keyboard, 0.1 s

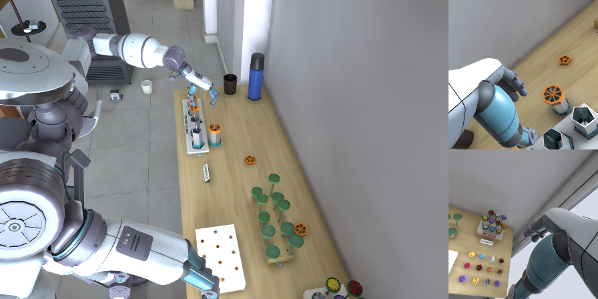R -93 485 177, 0 100 0, 99 0 -12, 119, tips 21 -14 152, 30 130 154, 6 130 155. L -98 884 1157, 1 100 -1, -100 1 3, 68, tips 21 -14 153, 34 -102 155, 9 -102 155. Base. Camera 1931, 0 72 69, 100 0 0

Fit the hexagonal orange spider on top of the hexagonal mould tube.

L> d13 r1 s19 e3
